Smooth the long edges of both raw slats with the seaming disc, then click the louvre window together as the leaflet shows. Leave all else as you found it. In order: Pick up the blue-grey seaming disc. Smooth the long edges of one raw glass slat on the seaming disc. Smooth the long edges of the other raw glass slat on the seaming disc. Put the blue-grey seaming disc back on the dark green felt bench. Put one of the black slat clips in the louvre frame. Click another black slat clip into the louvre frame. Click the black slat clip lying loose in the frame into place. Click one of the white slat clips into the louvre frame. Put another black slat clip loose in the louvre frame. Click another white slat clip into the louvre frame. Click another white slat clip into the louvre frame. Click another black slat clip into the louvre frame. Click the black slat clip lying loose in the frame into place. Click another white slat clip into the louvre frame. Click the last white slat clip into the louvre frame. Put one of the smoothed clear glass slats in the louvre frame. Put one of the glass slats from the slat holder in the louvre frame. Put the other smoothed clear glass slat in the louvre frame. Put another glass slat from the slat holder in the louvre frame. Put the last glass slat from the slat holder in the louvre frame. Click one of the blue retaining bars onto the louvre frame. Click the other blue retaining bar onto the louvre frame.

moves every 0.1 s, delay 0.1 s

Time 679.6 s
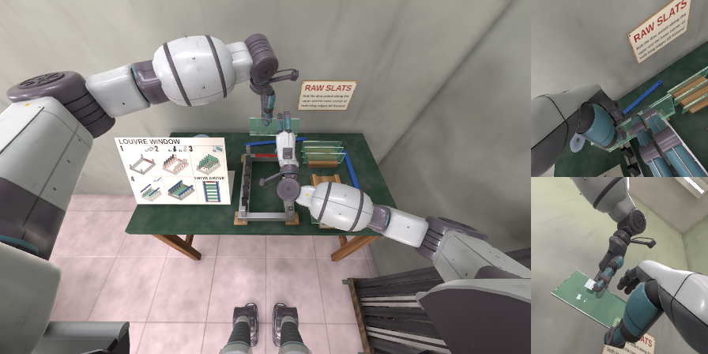C555 R514618384500524597500403524089t522503653i533612654m509613655e619621279 L496611396498598478500478402000t522452653i534432654m509433655e394555328 E500554

R531510495483500500500t500509500i500490500m500490500e530480488
R531513505481500500500t500511500i500489500m500489500e528478492
R528514508480500500500t500511500i500489500m500489500e524479494 Le499497500
R527514509480500500500t500510500i500489500m500489500e522477496
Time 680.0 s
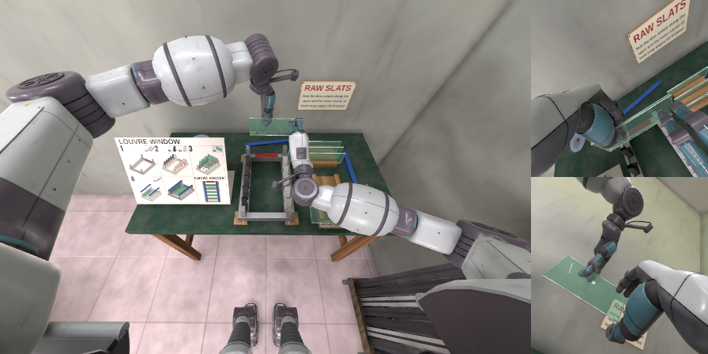C555 R524623384500544590500410544067t522513653i533600654m509601655e628614276 L496611396498598478500478402000t522452653i534432654m509433655e393555328 E500554

R527513509481500501500t500509500i500489500m500489500e521476498 L498503491499500500500
R528514509481500501500t499509500i500490500m500489500e520475500 L496514474497500500500
R527514509480500500500t499510500i500490500m500489500e518474501 L494524461495500499500
R527513510480500500500t500510500i500490500m500489500e517473502 L492525458495500499500
